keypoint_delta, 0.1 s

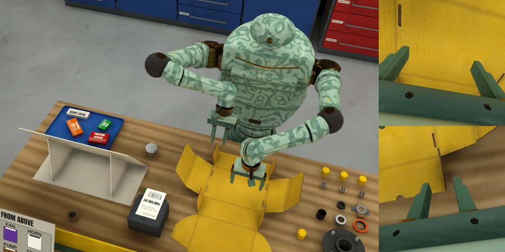R 134 1271 1058, -12 90 -41, -96 0 29, 36. L 236 1309 876, 1 100 1, -96 0 29, 100. Base. Camera 1359, 1 75 67, 100 -1 0

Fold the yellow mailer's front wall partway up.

R500520499500500501500500501 L500529501498498500498500499 B500500500
